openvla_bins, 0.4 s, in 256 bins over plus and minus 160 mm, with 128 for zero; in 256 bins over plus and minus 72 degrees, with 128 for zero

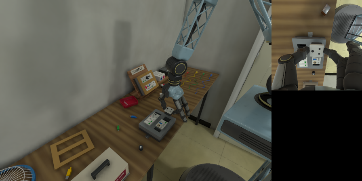R 206 113 793, 3 85 53, 74 34 -58, 41, tips 0 -34 176, 30 102 173, 0 30 178, -30 110 169. Camera 1431, -2 -85 -53

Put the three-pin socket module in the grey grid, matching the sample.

118 149 123 128 127 127 44 128 130 128 128 122 131 128 125 127 128 123 131
